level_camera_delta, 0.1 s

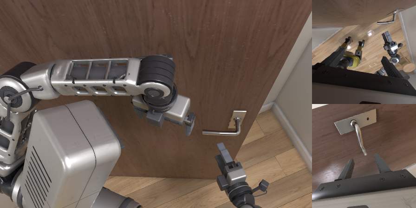R 115 948 274, -30 25 92, -1 97 -26, 60. L -41 670 274, 0 100 0, 92 0 -40, 110. Camera 1988, -8 90 43, 100 9 0

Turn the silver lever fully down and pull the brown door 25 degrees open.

done
